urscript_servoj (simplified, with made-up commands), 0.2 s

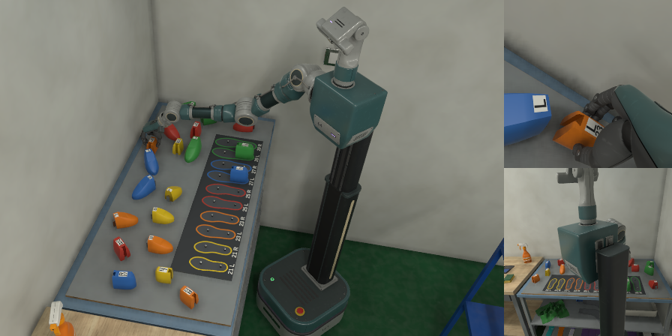R joints 18 36 28 48 15 -46 8, 467 -670 52, 0 0 -100, 65 -76 0, 31, tips 15 23 124, 24 69 125, 6 69 125, -9 40 64, -21 39 57. Torso joints 902. Base. Camera 1176 921 1519, -46 -57 -68, -81 58 7
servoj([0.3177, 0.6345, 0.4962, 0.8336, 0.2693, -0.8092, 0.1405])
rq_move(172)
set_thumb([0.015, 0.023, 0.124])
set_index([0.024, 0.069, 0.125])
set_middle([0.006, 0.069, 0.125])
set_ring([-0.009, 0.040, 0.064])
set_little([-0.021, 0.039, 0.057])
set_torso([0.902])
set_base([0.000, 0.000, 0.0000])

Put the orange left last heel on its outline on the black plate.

servoj([0.2918, 0.6388, 0.5076, 0.9169, 0.2703, -0.8747, 0.1576])
rq_move(212)
set_thumb([0.018, 0.058, 0.111])
set_index([0.022, 0.050, 0.119])
set_middle([0.005, 0.052, 0.118])
set_ring([-0.009, 0.040, 0.061])
set_little([-0.020, 0.040, 0.054])
